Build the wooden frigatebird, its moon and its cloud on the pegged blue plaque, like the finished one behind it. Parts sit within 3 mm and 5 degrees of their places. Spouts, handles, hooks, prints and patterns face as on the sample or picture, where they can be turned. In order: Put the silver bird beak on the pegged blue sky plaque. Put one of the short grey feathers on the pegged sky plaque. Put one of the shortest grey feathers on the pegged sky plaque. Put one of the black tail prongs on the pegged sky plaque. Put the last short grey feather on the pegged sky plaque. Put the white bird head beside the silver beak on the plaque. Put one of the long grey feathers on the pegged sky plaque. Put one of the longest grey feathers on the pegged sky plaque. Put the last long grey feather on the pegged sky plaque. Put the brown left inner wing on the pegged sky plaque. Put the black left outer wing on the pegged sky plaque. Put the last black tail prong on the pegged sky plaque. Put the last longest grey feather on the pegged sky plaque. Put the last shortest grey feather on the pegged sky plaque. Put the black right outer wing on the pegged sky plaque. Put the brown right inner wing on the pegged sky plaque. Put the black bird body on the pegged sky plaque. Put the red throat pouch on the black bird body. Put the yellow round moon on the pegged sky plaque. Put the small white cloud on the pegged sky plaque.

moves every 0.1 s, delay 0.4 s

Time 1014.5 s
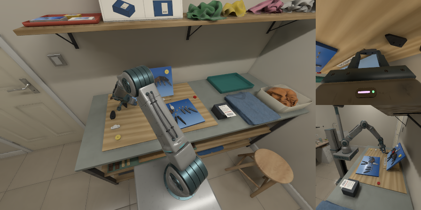C547 R453664406519586546408499540049e484555331 E486547

R504508499
R501503500
hold
hold
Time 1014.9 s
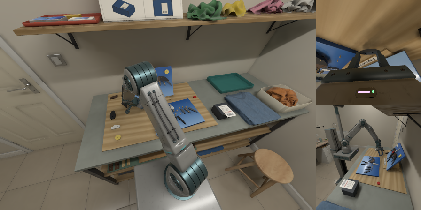C547 R469669401525586544414500550049e488550329 E486547

R500505500
R500509500
R500510500
R499507500
R500504500
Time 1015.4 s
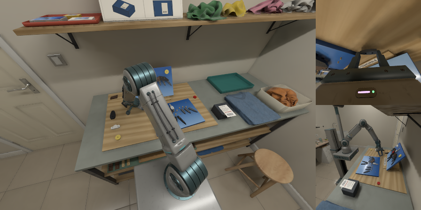C547 R470670401525586544414500550049e487551329 E486547

hold
hold
R501500500500500500510
hold
